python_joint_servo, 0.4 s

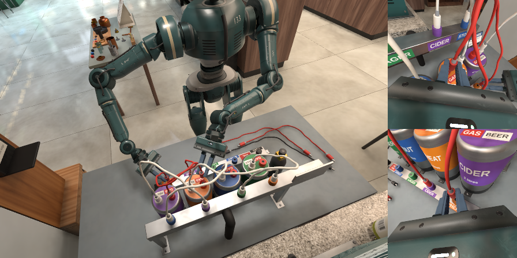R joints 27 77 -67 85 165 -26 -105, 445 -401 96, 59 54 -61, 67 -75 -1, 16. L joints 55 -12 -73 64 14 -43 41, 550 -255 234, 63 -59 -50, -68 -73 1, 16. Torso joints 476. Base. Camera 869 -318 868, -63 11 -76, 30 95 -10
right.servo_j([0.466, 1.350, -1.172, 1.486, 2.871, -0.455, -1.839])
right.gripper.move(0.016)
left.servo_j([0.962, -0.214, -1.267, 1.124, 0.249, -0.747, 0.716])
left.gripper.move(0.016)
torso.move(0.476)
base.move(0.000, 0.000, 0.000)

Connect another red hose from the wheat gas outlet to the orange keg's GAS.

right.servo_j([0.440, 1.348, -1.148, 1.489, 2.880, -0.440, -1.842])
right.gripper.move(0.000)
left.servo_j([0.948, -0.258, -1.253, 1.042, 0.154, -0.708, 0.772])
left.gripper.move(0.000)
torso.move(0.475)
